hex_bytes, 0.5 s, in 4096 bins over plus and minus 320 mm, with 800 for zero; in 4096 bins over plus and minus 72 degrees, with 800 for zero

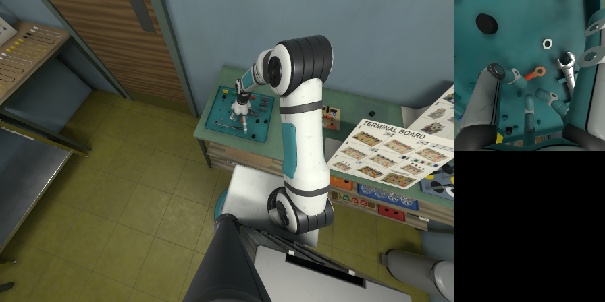R 82 791 528, 0 100 0, -100 0 7, 23, tips 0 -19 133, 113 -37 129, 11 16 133, -11 16 132, -108 -35 133. Base. Camera 817, 0 93 36, 100 0 0

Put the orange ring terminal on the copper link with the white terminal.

7F17D77FF8007F47CDDBD800800800800800800800800800800800800800800800800800800
